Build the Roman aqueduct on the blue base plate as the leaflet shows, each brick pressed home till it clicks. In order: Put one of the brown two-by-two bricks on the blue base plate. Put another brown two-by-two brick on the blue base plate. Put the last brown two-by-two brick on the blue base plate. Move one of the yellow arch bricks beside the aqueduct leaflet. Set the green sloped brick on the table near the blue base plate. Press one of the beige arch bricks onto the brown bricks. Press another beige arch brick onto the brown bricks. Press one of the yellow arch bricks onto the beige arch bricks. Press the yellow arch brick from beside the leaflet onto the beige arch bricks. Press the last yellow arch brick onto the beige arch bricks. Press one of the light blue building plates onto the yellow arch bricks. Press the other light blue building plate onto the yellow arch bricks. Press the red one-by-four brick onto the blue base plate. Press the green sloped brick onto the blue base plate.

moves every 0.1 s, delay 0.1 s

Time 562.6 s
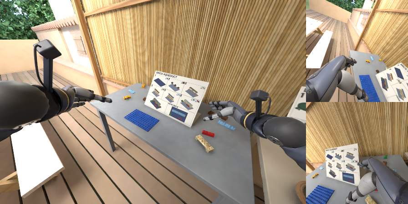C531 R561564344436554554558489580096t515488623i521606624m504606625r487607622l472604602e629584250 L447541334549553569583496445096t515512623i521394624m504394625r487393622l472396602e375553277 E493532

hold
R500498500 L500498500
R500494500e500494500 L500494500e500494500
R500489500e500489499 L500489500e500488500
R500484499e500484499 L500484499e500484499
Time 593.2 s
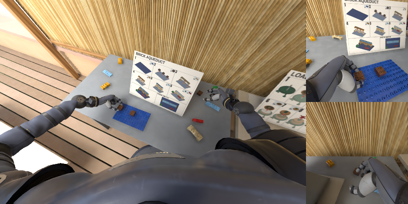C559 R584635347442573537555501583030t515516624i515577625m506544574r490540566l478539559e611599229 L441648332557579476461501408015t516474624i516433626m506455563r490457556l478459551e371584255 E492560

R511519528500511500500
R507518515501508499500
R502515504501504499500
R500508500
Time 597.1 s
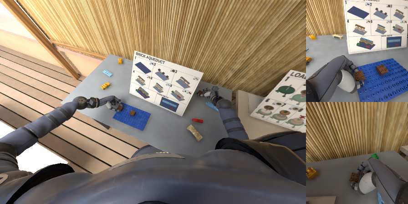C559 R587652363450572548570500572014t515527624i516568625m506544572r490540564l479539558e595615242 L440651333558579477461501408015t518475624i515435625m506455563r490457556l478459551e372586255 E492560

R499502502t502522493i502478493m500500497r500500497l501501497
Rm500500497
Rm500500497r500500497l500500498
R500501501m500500497r500501497l500500498
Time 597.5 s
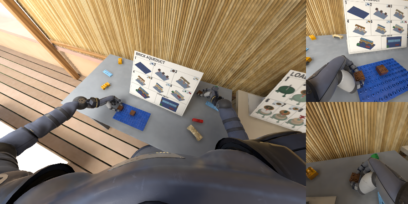C559 R586652363450572548570500572014t515528624i515568625m506544569r490540561l479540555e595615242 L440651333558579477461501408015t518475624i515435625m506455563r490457556l478459551e372586255 E492560

hold
R500496501500499500500t502520494i503480494m500500497r500501498l500501498 L500506498t500487497i502511497
R500487501500498500500t502519495i503482495m500500497r500501498 L500501498t501500500i500501500
R497476502500498500500t502518495m500501498 L500498498t500502500i500499500
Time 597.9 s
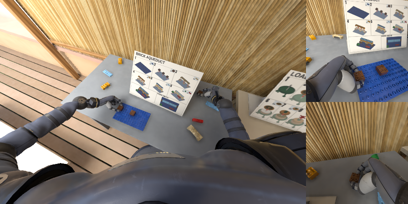C559 R587651363450572548569500573014t515527624i515568625m506544565r490541558l479540552e596614242 L440651332557579477461501408016t518475624i515434625m506455563r490457556l478459551e372586255 E492560

R491467501499497500500t502517495i503483495m500501498r500501499l500501499 L500498499t500503500i500498500
R483470493499498499500r499501499e504497497 Lt500503500i500497500
R473483481499501499500t502516496i503483496e488506485 Lt500504500i500494500m500501503r500501502l500501501
R473494467500503500500i502484496r500501499 L500496500t499503500i500494500m500501507r500503503l500501504e497494502
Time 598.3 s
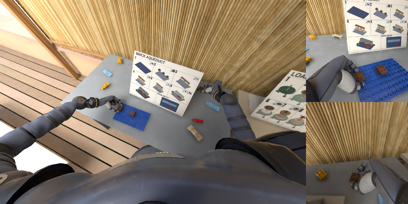C559 R581638361449573546567500574014t515528624i515568625m506545562r490542556l478541551e599612241 L440650332557579476461500408021t517479624i515431625m506455563r490457556l478459551e372585254 E492560

R483498455501502501500 L500490500t498501500m500501508r500502506l500501503
R492501448502501502500 L500483499t498500500m500500506r500501504l501501505
R497502446502501502500 L500478499m500500505r500500503l501501504
R496502447502501502500 L494476500501500502500t499502500i500497500r500500502l501501504
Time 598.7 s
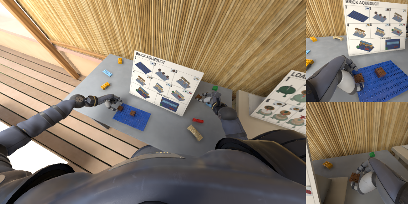C559 R575638343450572548569500572014t516527624i515568625m506545562r490543556l478541551e591613222 L440646332557579477461501408025t516481624i515426625m506457571r490460561l478460555e370582254 E492560

R492502448502500502500 L482477500502500505500r500500502l500500502
R484501451502499502500 L471482500503500507500r500500502
R473501457501498502500e480473459 L464489500504500509500r500500502l500500501
R463502466501496501500e478480469 L461494499504501510500
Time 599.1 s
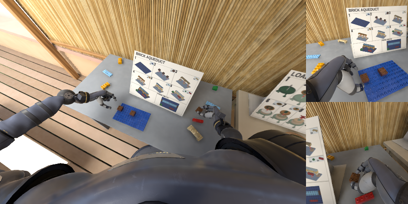C559 R570638320448569551570500572014t516527624i515568625m506545562r490543556l478541551e583602198 L433637332552583479462501408028t515483624i515423625m506457574r491460564l479461559e366575251 E492560

R456502475500494501500e474489478 L459496500504501511500r500500502
R451502484500493501500t501515496e472498487 L462497500504500510500
R448501492500493500500e472504495 L467497500503500509500
R448501498499493499500e473509502 L474498500502500507500
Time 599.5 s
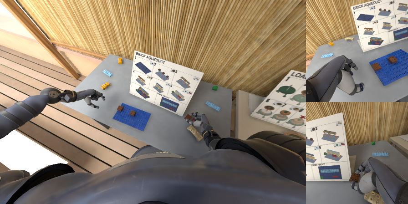C559 R551638308444568547564500577014t516527624i515568625m506545562r490543556l478541551e571596187 L415635332538591485461501408028t515483624i515423625m506457574r491460566l479461560e362568246 E492560

R448501502499492499500e482513508 L482498500502500505500
R447501504499492500500e493516513 L490499500
R448501505499493500500e498519518 L497499500501500501500
R448501506499493499500e500521523
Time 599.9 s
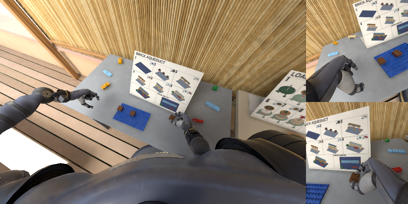C559 R525639309439569539554500584015t516527624i515568625m506545562r490543556l478541551e562602190 L406634332530594487461500408028t515483624i515423625m506457574r491460566l479461560e361565244 E492560

R448501506499492499500e501523528
R448502507499492499500e501525532
R448505506499492499500e500525537
R453508505499493499500e501522537 L500500500
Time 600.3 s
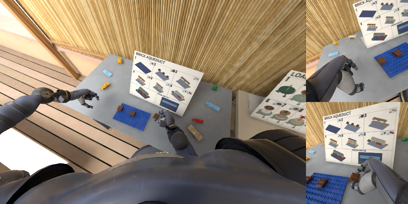C559 R501640311437571531544500590015t516527624i515568625m506545562r490543556l478541551e561612202 L406634332530595488461501408028t515483624i515423625m506457574r491460566l479461560e361565243 E492560

R462512504500495499500e503518535
R475515503500496500500t500515496e508513528
R490516501e512507520
R499513500e512503511
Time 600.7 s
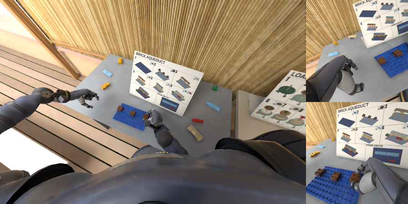C559 R486646313436572527538500592014t515527624i515568625m506545562r490543556l478541551e562620216 L406634332530595488461501408028t515483624i515423625m506457574r491460566l479461560e361565243 E492560

Re506501505
hold
hold
hold
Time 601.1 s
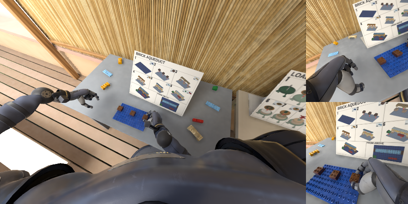C559 R486648313435572526538500593014t515527624i515568625m506545562r490543556l478541551e565621219 L406634332530595488461501408028t515483624i515423625m506457574r491460566l479461560e361565243 E492560

hold
R501500500
R501500499
hold
hold
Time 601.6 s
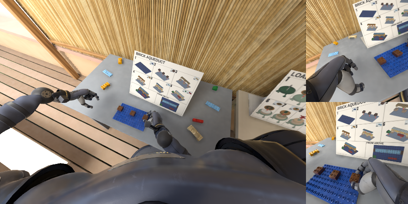C559 R486648312435572526538500593014t515527624i515568625m506545562r490543556l478541551e565621219 L406634332530595488461501408028t515483624i515423625m506457574r491460566l479461560e361565243 E492560

hold
R502501500e506500504
R503503499500499500500e511501508
R502505499e510501508
R500504500e507501507
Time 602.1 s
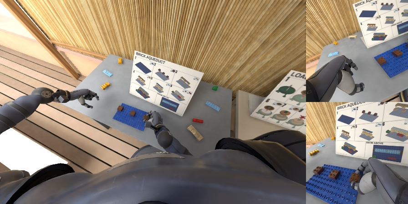C559 R487649312435572526537500593014t515527624i515568625m506545562r490543556l478541551e567621221 L406634332530595488461501408028t515483624i515423625m506457574r491460566l479461560e361565243 E492560

R500502500
R500502500
hold
hold
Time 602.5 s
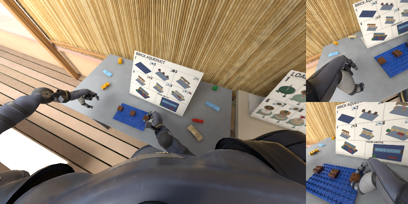C559 R487649312435571526537500593014t515527624i515568625m506545562r490543556l478541551e569621222 L406634332530595488461501408028t515483624i515423625m506457574r491460566l479461560e361565243 E492560

R500503500t501521493i504479493e503501504
R500505500t501522493i504478493e505501507
R500507500e506501507
R500509500e505501507
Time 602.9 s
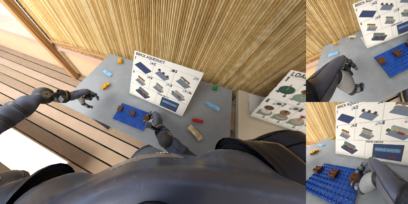C559 R487650312435571526537500593014t516527624i516568625m506545562r490543556l478541551e570621224 L406634332530595488461501408028t515483624i515423625m506457574r491460566l479461560e361565244 E492560

R500510500499500499500e502501504
R500510500e500500502
R499511500
hold
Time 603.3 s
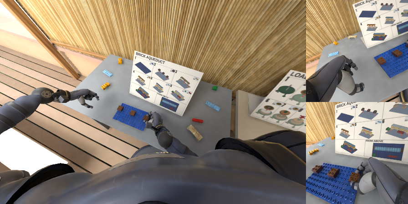C559 R487651313435571526537500593014t517527624i517568625m506545562r490543556l478541551e572621226 L406634332530595488461501408028t515483624i515423625m506457574r491460566l479461560e361565244 E492560

Rt500523492
hold
R499508500t500517495i501484495
R499503500t499506499i500494499
R499498500t500499500i500501500
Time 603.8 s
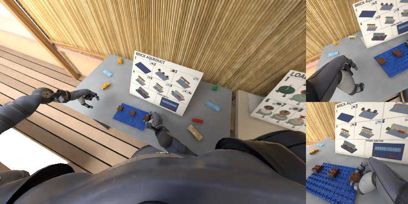C559 R487651313435571526537500593014t518527624i517568625m506545562r490543556l478541551e572621226 L406634332530595488461501408028t515483624i515423625m506457574r491460566l479461560e361565244 E492560

R499497501t500498500i500502500
Rt500497500i500503500
Rt500496500i500503500
R500498499
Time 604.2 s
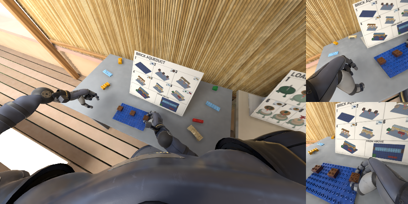C559 R487650312435572525537500593019t517524624i517571625m506545562r490543556l478541551e572622226 L406634332530595488461501408028t515483624i515423625m506457574r491460566l479461560e361565243 E492560

R500493500t499496500m500499505r500498503l501498502
R501487500i499501500m500498507r500498506l500498505
R503480499500499500500t499498500i499501500m500499509r500498506l500499504
R505476498500498500500t499499500i499502500m500500506r500500503l500499503e510500508
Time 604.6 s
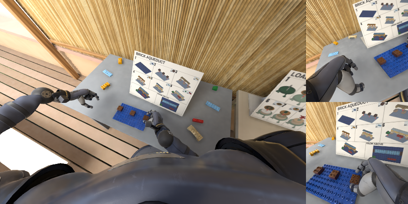C559 R487647312435572526537500593023t517520624i516573625m506543567r490541559l479540553e572622226 L406634332530595488461501408028t515483624i515423625m506457574r491460566l479461560e361565243 E492560

R504484499t499499500m500501504r500500502l500500502e516500518
Rm500500502r500500502e519500526
Rm500500502r500499503l501500502e519500529
R501500500500499500500t499497500i499503500r500500502l501500502e519498529
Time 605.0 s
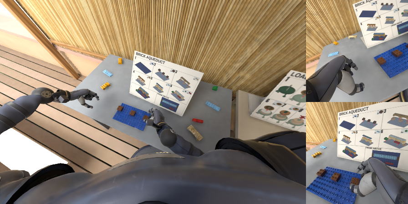C559 R489641312435572524536500593025t516519624i516575625m506543573r490540563l478539557e578622233 L406634332530595488461501408028t515483624i515423625m506457574r491460566l479461560e361565243 E492560

R516496497500494500500t499488500i499512500r500500502e537488525
R535492493500488500500t500481500i500518500l500500502e560472519
R546493490500484500500i500515500e573455517
R550496489500482499500
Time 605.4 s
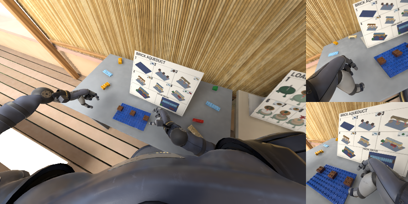C559 R499639309433572517524500597047t515505624i515589625m506543574r490540566l479539559e595615243 L406634332530595488461501408028t515483624i515423625m506457574r491460566l479461560e362565243 E492560

R550498489500482499500t500497500
R550499489500482500500
R550500489500482500500
R549501490500483499500
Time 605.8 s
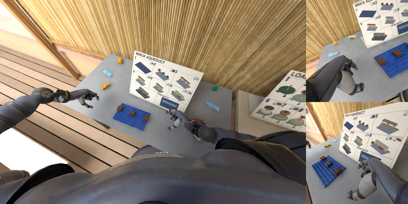C559 R521638304431573498496500600055t515499624i515594625m506543574r490540566l479539560e624586250 L406634332530595488461501408028t515483624i515423625m506457574r491460566l479461560e361565243 E492560

R539501492500486499500
R526500495500489500500e508464509
R520500497500492500500
R519501498500493499500
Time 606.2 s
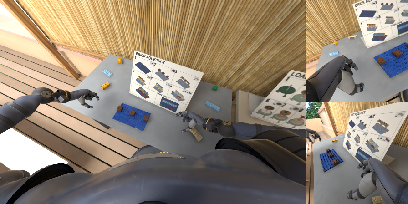C559 R537638300434573485476499597054t515499624i515594625m506543574r490540566l479539560e633560254 L406634332530595488461501408028t515483624i515423625m506457574r491460566l479461560e361565243 E492560

R519501497500493499500
R522499498501492500500e501498473
R531499501501490498500e496513453
R539501502501488496500e492520452
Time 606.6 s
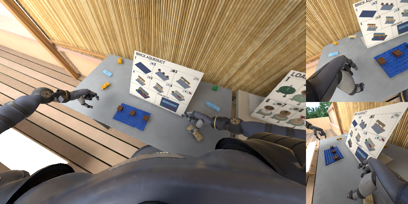C559 R546638299437574477465499594054t515499624i515594625m506543574r490540566l479539560e634556247 L406634332530595488461501408028t515483624i515423625m506457574r491460566l479461560e361565243 E492560

R543501507502488494500e491520467
R544499515503487493500e492521483
R537498528505490491500e495520501
R527497540506495490500e501510520
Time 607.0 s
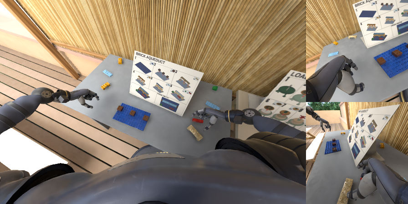C559 R566638304450581470449500586054t515499624i515594625m506543574r490540566l479539560e630566232 L406634332530595488461501408028t515483624i515423625m506457574r491460566l479461560e361565243 E492560

R517498547506498491500e506498538
R509499550505499493500e507490548
R505500545503500495500e504491545
R503500538502500497500e500498535
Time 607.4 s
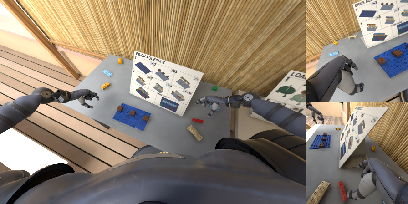C559 R573638324461588475446500584054t515499624i515594625m506543574r490540566l479539560e632567246 L406634332530595488461501408028t515483624i515423625m506457574r491460566l479461560e361565243 E492560

R501501534e494515525
R500501537e486537519
R497502542e479546523
R494503547500500501500e475540533
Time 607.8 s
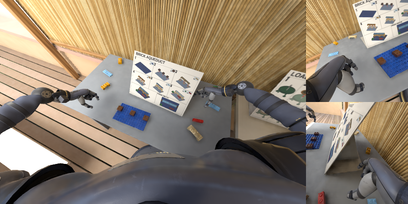C559 R574639341462589475446500584054t515499624i515594625m506543574r490540566l479539560e629574259 L406634332530595488461501408028t515483624i515423625m506457574r491460566l479461560e361564244 E492560

R493503551499499501500e472531542
R490503552499499501500e469525546
R487502551500500501500
R483501549
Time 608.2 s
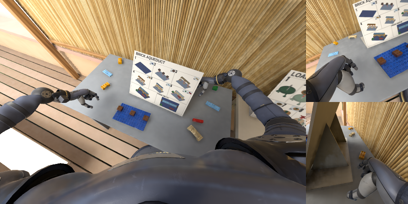C559 R570640363460588473444501583054t515499624i515594625m506543574r490540566l479539560e616589277 L406634332530595488461500408028t515483624i515423625m506457574r491460566l479461560e361565243 E492560

R478500547502500499500
R471499544503501497500
R465499539504502495500
R465501534504502494500
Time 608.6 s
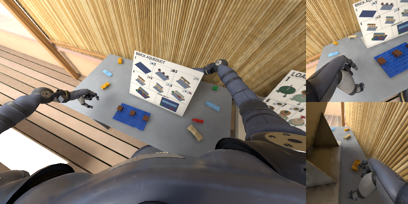C559 R559641383462589475445500583054t515499624i515594625m506543574r490540566l479539560e601591296 L406634332530595488461500408028t515483624i515423625m506457574r491460566l479461560e361565243 E492560

R470504529504502496500
R478507523503501497500
R487509516
R493507510
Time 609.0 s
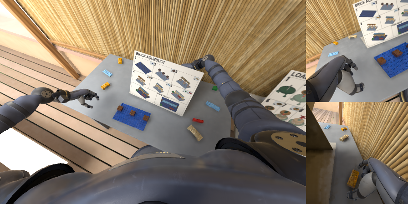C559 R547643395467592478446500584054t515499624i515594625m506543574r490540566l479539560e588590308 L406634332530595488461501408028t515483624i515423625m506457574r491460566l479461560e361565243 E492560

R498504504
hold
hold
L500500500
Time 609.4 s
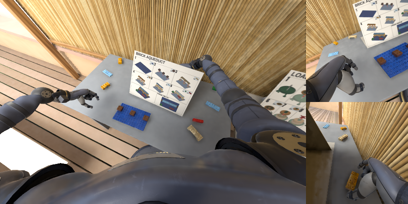C559 R546645397467592479446500584054t515499624i515594625m506543574r490540566l479539560e585589310 L406634332530595488461501408028t515483624i515423625m506457574r491460566l479461560e361565243 E492560

R500502500
R498505500
R497509500500501500500
R498514499
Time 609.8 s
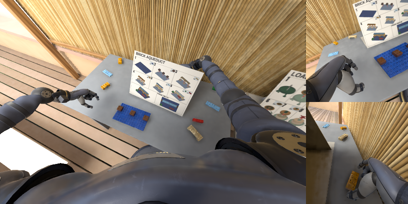C559 R545646397467592479446500584054t515499624i515594625m506543574r490540566l479539560e584590310 L406634332530595488461501408028t515483624i515423625m506457574r491460566l479461560e361565243 E492560

R499514499t500505500i500494500
R499510500
R500505500t500505500i500494500
Rt500505500i500494500
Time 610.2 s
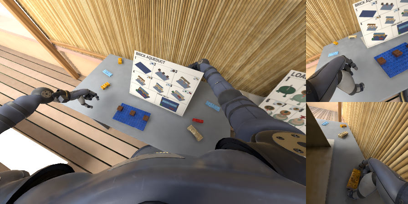C559 R545651397467592479447500585049t515503624i515589625m506543574r490540566l479539560e582591311 L406634332530595488461501408028t515483624i515423625m506457574r491460566l479461560e361565243 E492560

Rt500505500i500494500
Rt500505500i500494500
Rt499500500i500499500
Rt500506500i501494500m500500499l500500499
Rt501513500i501487500m500500497r500500497l500500497
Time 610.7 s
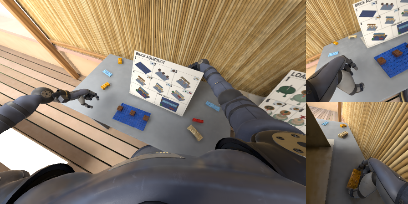C559 R545651397467592479447500585042t515507624i515583625m506543574r490540566l479539560e582591311 L406634332530595488461501408028t515483624i515423625m506457574r491460566l479461560e361565243 E492560

Rt501519499i501482498l501500497
Ri501483498m500500497r500500497
R500497500t501519498i501482497m500500497r500500497l501501498
R501489499i502482498m500500497l500500498
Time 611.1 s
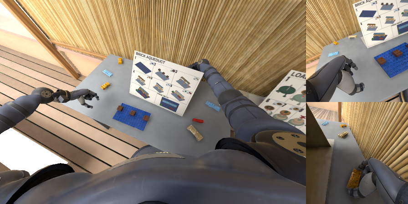C559 R545651397467592479447500585039t515508625i515581625m506544571r491540563l479539557e582591311 L406634332530595488461501408028t515483624i515423625m506457574r491460566l479461560e361565243 E492560

R506483494m500500497r500500497l500500498
R516484484499499501500m500500497r500500497l500500498
R525490474499499502500
R531497468499499502500m500500497r499501497l500501498
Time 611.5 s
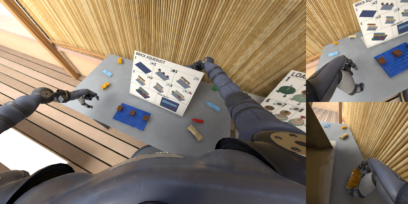C559 R550645392467592479446500584039t515509624i515582625m506544567r491540559l479540554e589591307 L406634332530595488461501408028t515483624i515423625m506457574r491460566l479461560e361565243 E492560

R533502464498498502500e530506468
R533504463499498502500
R531504462499498502500m500501498r500501499l500501499
R528502460499498502500
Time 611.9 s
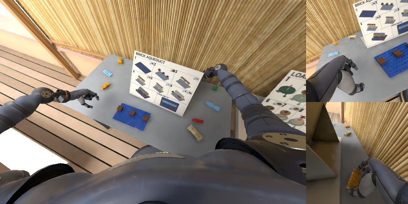C559 R564646376465591477445500583039t515509624i515582625m506544564r490541557l478541552e603593292 L406634332530595488461501408028t515483624i515423625m506457574r491460566l479461560e361565243 E492560

R523500457499498501500
R517497454500498499500r500502499
R510494452500497499500
R503493451501497498500
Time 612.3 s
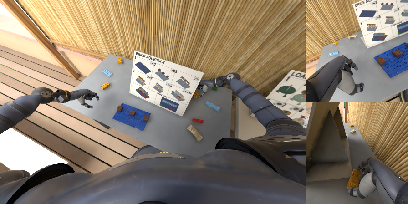C559 R573645356466591476442500582039t515509624i515582625m506545563r490542556l478541551e617589275 L406634332530595488461501408028t515483624i515423625m506457574r491460566l479461560e361565243 E492560

R499499457501497498500e520478468
R498510468500498499500e509491478
R499518481500499500500
R500518493500499500500
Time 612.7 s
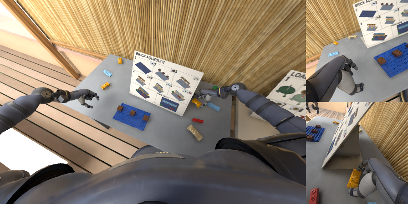C559 R573647339469592476440500580039t515509624i515582625m506545563r490543556l478541551e626581261 L406634332530595488461501408028t515483624i515423625m506457574r491460566l479461560e361565244 E492560

R500513499
R500506500
R500501500
hold
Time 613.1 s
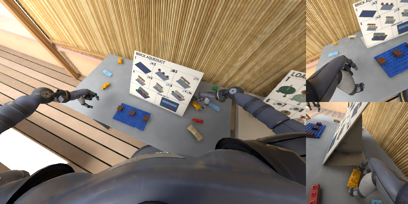C559 R573652338469592476439500579039t515509624i515582625m506545563r490543556l478541551e625583260 L406634332530595488461501408028t515483624i515423625m506457574r491460566l479461560e361565243 E492560

hold
Rt501510499i501490499
Rt500501500i500499500
Rt500499500i500501500
Rt500498500i500503500
Rt500497500i500503500
Rt500494500i500507500m500499502r500499502l500499501
Rt500496500m500499506r500498504
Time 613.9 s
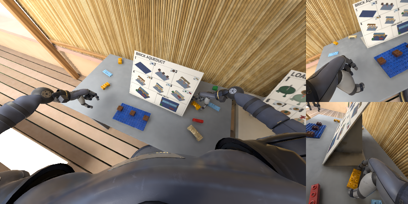C559 R573652338469592476439500579045t515505624i515586625m506545563r490543556l478541551e625583260 L406634332530595488461501408028t515483624i515423625m506457574r491460566l479461560e361565243 E492560

Rt500498500m500498507r500497505l501498505
Ri500501500m500499507r500499506l500500504
Rm500500505l500499503
Rm500501504r500500504l500500502
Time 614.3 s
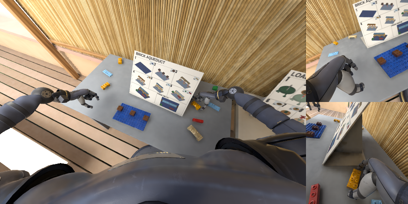C559 R573652338469592476439500579050t515502624i515591625m506542571r490540562l478540556e625583260 L406634332530595488461501408028t515483624i515423625m506457574r491460566l479461560e361565243 E492560

hold
R500497500r500500502l501500502
R500491500
R500485500500502500500l500500502
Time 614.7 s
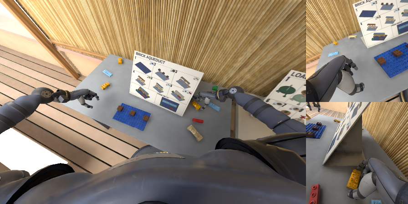C559 R573651338469592476439500579050t515502624i515591625m506543574r490540565l478540558e625583260 L406634332530595488461501408028t515483624i515423625m506457574r491460566l479461560e361565243 E492560

R500482500500506500500
R503481501499511501500t500508500i500493500
R509480505499514502500t500512500i500488500
R518483510499515502500t500512500i500489500
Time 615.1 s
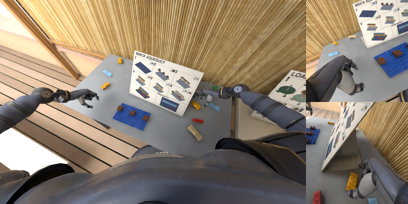C559 R574642339466592479449500586044t515506624i515587626m506543574r490541566l478540559e629575259 L406634332530595488461501408028t515483624i515423625m506457574r491460566l479461560e361565243 E492560

R528489518499516502500t500503500i500497500
R535495524499517502500i500498500
R539498526499517502500t500501500i500497500e498505501
R539500526500517502500t501508499i501490499m500500498r500500498l501500498
